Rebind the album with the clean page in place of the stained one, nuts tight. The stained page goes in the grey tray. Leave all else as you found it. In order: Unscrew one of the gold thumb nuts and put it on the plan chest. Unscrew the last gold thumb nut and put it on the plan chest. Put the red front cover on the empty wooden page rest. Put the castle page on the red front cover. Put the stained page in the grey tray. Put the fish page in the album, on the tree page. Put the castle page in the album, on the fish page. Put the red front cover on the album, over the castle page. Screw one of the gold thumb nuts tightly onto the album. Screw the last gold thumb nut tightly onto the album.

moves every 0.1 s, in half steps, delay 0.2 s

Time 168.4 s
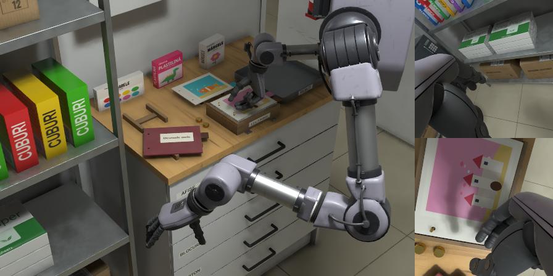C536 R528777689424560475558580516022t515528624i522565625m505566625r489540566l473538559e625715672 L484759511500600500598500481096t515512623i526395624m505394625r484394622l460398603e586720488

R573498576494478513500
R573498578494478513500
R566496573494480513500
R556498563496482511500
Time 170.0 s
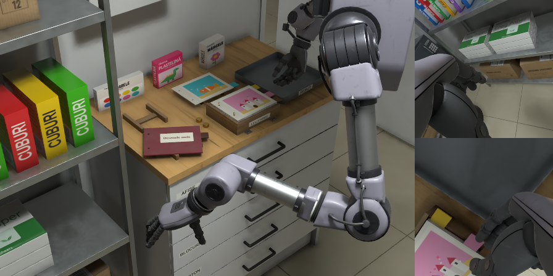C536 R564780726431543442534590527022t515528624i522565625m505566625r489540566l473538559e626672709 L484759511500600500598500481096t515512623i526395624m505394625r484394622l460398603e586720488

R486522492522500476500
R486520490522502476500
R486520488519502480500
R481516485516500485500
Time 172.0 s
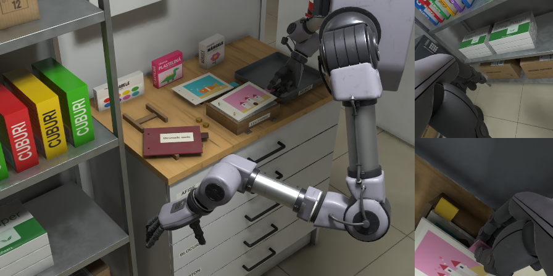C536 R558785721423517438510598514000t515544621i521556623m505555623r488542558l473538554e623690701 L484759511500600500598500481096t515512623i526395624m505394625r484394622l460398603e586720488

R502500502r500501498l500501498
hold
Rt507538474i498479489l500501499
hold
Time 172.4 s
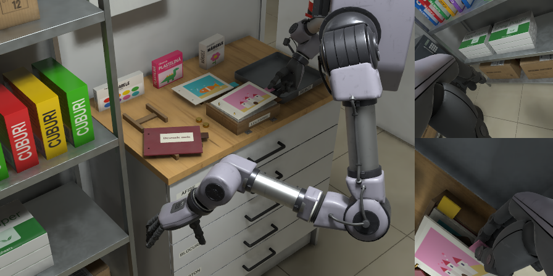C536 R558785721423514437507599513000t515544621i521555624m505554623r488543556l472539551e622692700 L484759511500600500598500481096t515512623i526395624m505394625r484394622l460398603e586720488

R502500500498500500500
R502500500495500505500
R500500500492500510500
R500498500490500512500
R500494500490500512500
R498488500493500507500
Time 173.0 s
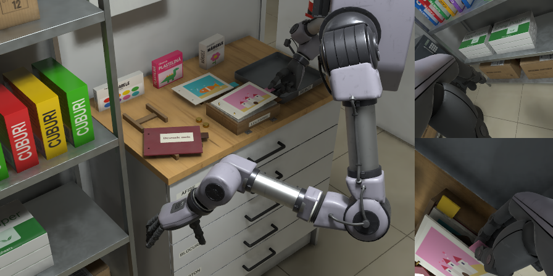C536 R558785721423508437503600509000t515544621i521555624m505554623r488543556l472540551e619695699 L484759511500600500598500481096t515512623i526395624m505394625r484394622l460398603e586720488

R500484500
R500486500
hold
R500500500500500502500
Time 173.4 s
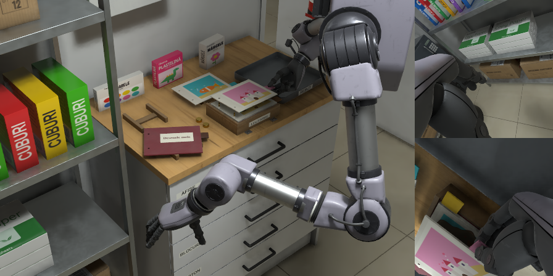C536 R558782721423502437499600505000t515544621i521555624m505554623r488543556l472540551e619695699 L484759511500600500598500481096t515512623i526395624m505394625r484394622l460398603e586720488

hold
hold
R488464490500504500500
R473434473500508500500
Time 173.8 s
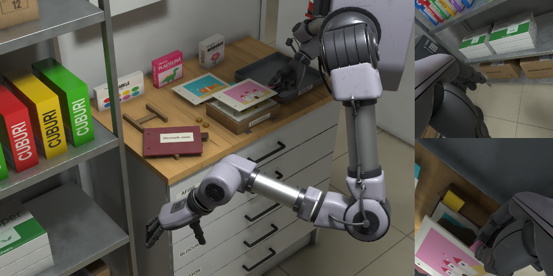C536 R558782721423502437498600505000t515544621i521555624m505554623r488543556l472540551e619694699 L484759511500600500598500481096t515512623i526395624m505394625r484394622l460398603e586720488

R456450447502514498500
R437482422502520498500
R433500413500522498500
R434502417502522498500
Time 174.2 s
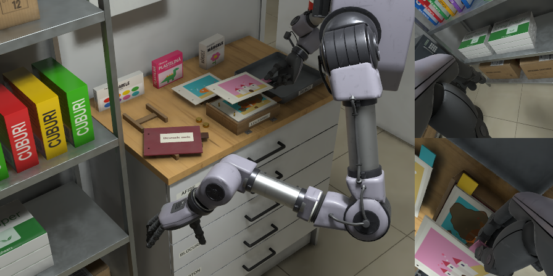C536 R551773714418504443500600507000t515544621i521555624m505554623r488543556l472540551e628680705 L484759511500600500598500481096t515512623i526395624m505394625r484394622l460398603e586720488

R445500435502518498500
R456498449502514500500
R462500458502514500500
R461500456500514500500
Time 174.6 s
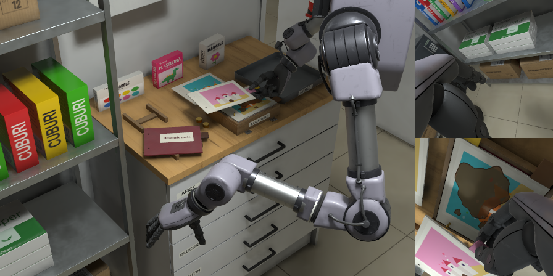C536 R538773698411506455503600508000t515544621i521555624m505554623r488543556l472540551e633684699 L484759511500600500598500481096t515512623i526395624m505394625r484394622l460398603e586720488

R456500451500514500500
R456500451502514500500
R453500446502516498500
R444502437504520497500
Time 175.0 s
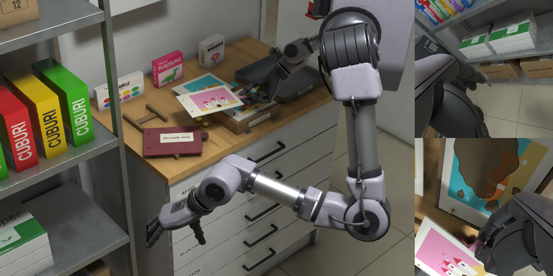C536 R528773688407506464504600508000t515544621i521555624m505554623r488543556l472540551e639700682 L484759511500600500598500481096t515512623i526395624m505394625r484394622l460398603e586720488

R433500425504524499500
R427500416502524500500
R431504421504522497500t508538474i498478488m500482489l500501499
R434516427503522495500
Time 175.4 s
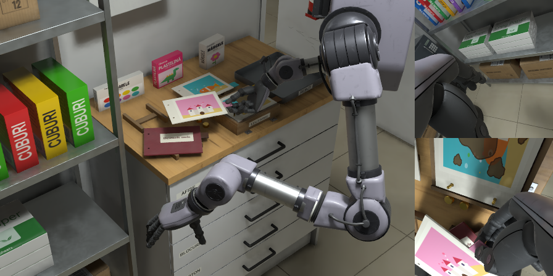C536 R515773674403508479506599509000t515544621i521555624m505554623r488543556l472540551e632719652 L484759510500600500598500481096t515512623i526395624m505394625r484394622l460398603e586720488

R441534434503520495500
R462558458503512493500
R485572483501504492500
R500564498501502494500
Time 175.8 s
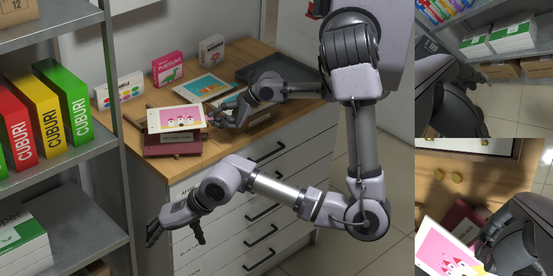C536 R503777661401511492511599510000t516544621i521555624m505554623r488543556l472540550e620725629 L484759510500600500598500481096t515512623i526395624m505394625r484394622l460398603e586720488

R502546502501500496500t505530483i499483492m500486492
R500524500t502511496i500494498m500495498
R500506502500500498500t500499500i500501500m500501500
R500502500497500486500
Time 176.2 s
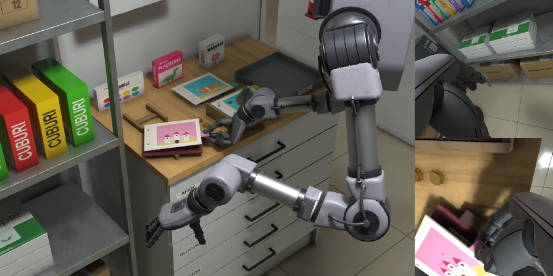C536 R501790659401516494515598510000t516543621i521555624m505554623r488543556l472541550e613727627 L484759511500600500598500481096t515512623i526395624m505394625r484394622l460398603e586720488

R498502500497502472500t500500499
R494502501497502464500
R494504499497502464500t500499500i500502500m500502500
R496506501496502466500
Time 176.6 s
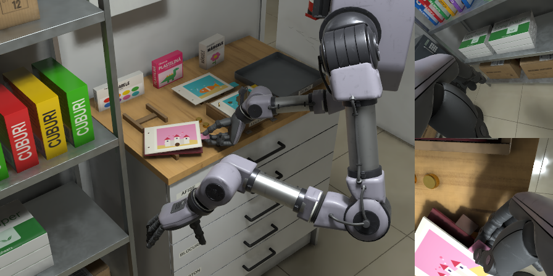C536 R501792659404529495529595508001t516541622i521557624m505556623r488543556l472541550e608728626 L484759511500600500598500481096t515512623i526395624m505394625r484394622l460398603e586720488

R496508501496500466500t500498500i500503500m500503500
R494510501498500466500t500497500i500503500m500503500
R490512500496500470500t500498500i500501500
R494508499497500482500i500499500m500500499
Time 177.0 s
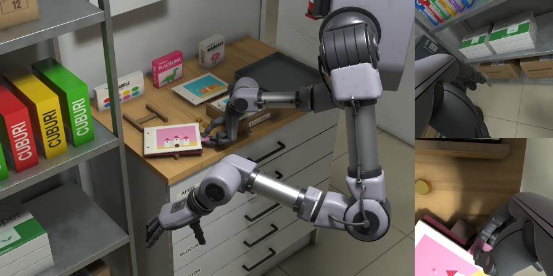C536 R501794659415553494552585506005t516539622i522560624m505559624r488543556l472541550e598729627 L484759511500600500598500481096t515512623i526395624m505394625r484394622l460398603e586720488

hold
Rm500499500
hold
R502500502
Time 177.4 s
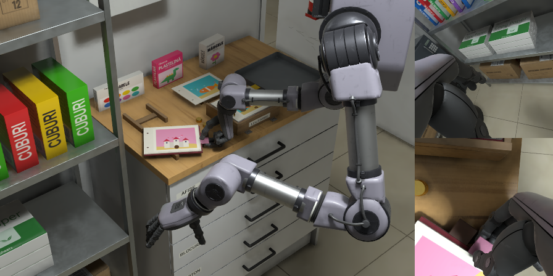C536 R500796659422562493561579505007t516538622i522560624m505560623r488543556l472541550e594729628 L484759511500600500598500481096t515512623i526395624m505394625r484394622l460398603e586720488

R519500503
R535494504
R539468503
R533436502t500495501i500503500m500503500r500499502l500499502
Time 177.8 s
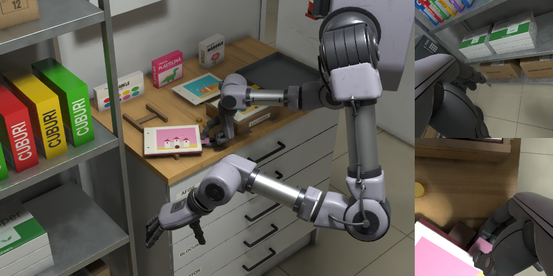C536 R501796659421562493561579505007t516538622i522559624m505560624r488543556l472541550e595729628 L484759511500600500598500481096t515512623i526395624m505394625r484394622l460398603e586720488

R530420507500494502500t500493502i500505501m500505501r500499505l501498505
R533424514499486504500t500493502r500499505l501498506
R547452524496476509500t499495501m500503501r500499506l500498505
R560478529494468511500i500501500r500499505l500499504
